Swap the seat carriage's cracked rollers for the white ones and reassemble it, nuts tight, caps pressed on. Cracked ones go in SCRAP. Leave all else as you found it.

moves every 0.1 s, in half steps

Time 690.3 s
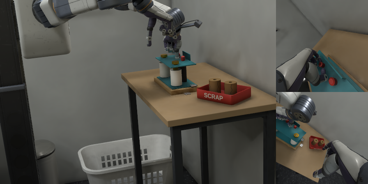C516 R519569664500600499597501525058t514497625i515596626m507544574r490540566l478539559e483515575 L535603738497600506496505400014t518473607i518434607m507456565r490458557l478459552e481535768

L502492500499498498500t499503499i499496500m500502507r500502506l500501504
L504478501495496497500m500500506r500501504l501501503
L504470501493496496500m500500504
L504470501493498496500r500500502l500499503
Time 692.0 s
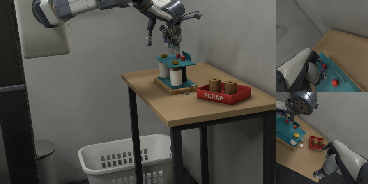C516 R519569664500600499597501525058t514497625i515596626m507544574r490540566l478539559e483515575 L536597738500600499501499400002t518468606i519443608m507456574r490460566l479460559e481533771

Lt500496500i500505500
Lt500496500i500505500
hold
L500504500t499497500
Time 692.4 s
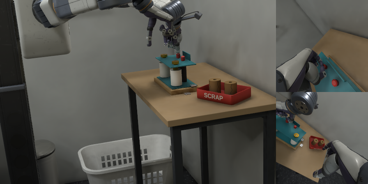C516 R519569664500600499597501525058t514497625i515596626m507544574r490540566l478539559e483515575 L536597738500600499501499400000t518463606i519449608m507457574r490460566l479460559e481533771

L500508500t500497500
L500512500t500496500
L500514500t500496500
L500518500t500498500
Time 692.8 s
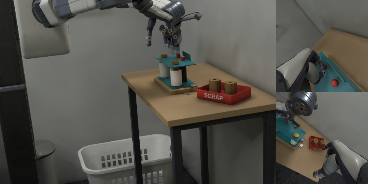C516 R518569664500600499597500525058t514497625i515596626m507544574r490540566l478539559e483515575 L536598738500600500501500400000t517460606i519448607m507456574r490460566l479460559e481534771

L500522500t501493496i501508496m500500499r500500499l500500499
L500528500t502485490i503515490m500500497r500500497l500500497
L502530500t504480486i503519486e501510496
L502534500i501517488m500500497r500500497l501500497e501508494
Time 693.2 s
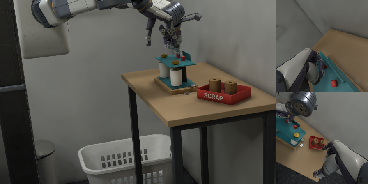C516 R518569664500600499597500525058t514497625i515596626m507544574r490540566l478539559e483515575 L537599738501600500501500400000t516459604i520450606m507456571r490460563l479460557e481534771

L498538500i503518487m500500497r500500497
L496542499m500500497r500500497l500500498
L496546499m500500497r500500497l500500498
L496538499m500500497r500500497l500500498
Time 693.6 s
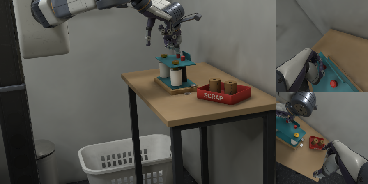C516 R518569664500600499597500525058t514497625i515596626m507544574r490540566l478539559e483515575 L537599738502600500501500400000t516460604i520450605m507456567r491460560l479460554e481534770

L496526499t505480488m500500497l500499498
L496516499m500500497r499499498l500499498
L496506499
L496496499m500499498l500499499
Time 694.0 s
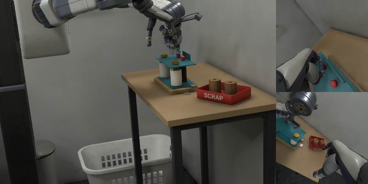C516 R519569664500600499597501525058t514497625i515596626m507544574r490540566l478539559e483515575 L537598738500600500501500400000t516459605i520450606m507456564r490459557l479459552e481533771

L496490499r500499499l500499499
L498490500t505479486
Li504518485r500498499
Lt505480486i504517486
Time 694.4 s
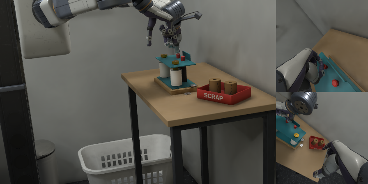C516 R519569664500600499597501525058t514497625i515596626m507544574r490540566l478539559e483515575 L536597738500600499501500400000t515459606i520450607m507455563r490458556l478458551e481533771

Lt505482488i504516488
hold
Lm500500501
Lt504484490i503513490m500499499r500499499
Lt504489493i503509493m500499497r500499498l500499498
Lt503493495i502506495r500499498
Lt503496496i502504496
